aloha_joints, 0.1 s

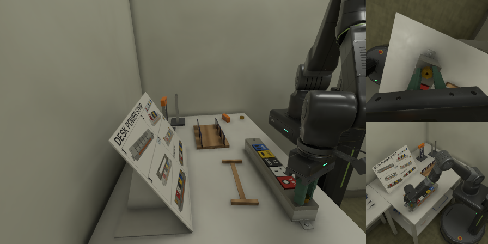R joints -64 53 78 0 48 127, 362 467 65, 0 0 -100, 90 44 0, 24. Torso joints 489. Base. Camera 651 807 418, -1 -93 -37, -100 3 -6
[-1.112, 0.930, 1.369, 0.005, 0.840, 2.219, 0.22, 0.489, 0.000, 0.000, 0.000]

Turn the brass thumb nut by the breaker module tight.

[-1.112, 0.929, 1.371, 0.005, 0.839, 2.454, 0.10, 0.489, 0.000, 0.000, 0.000]
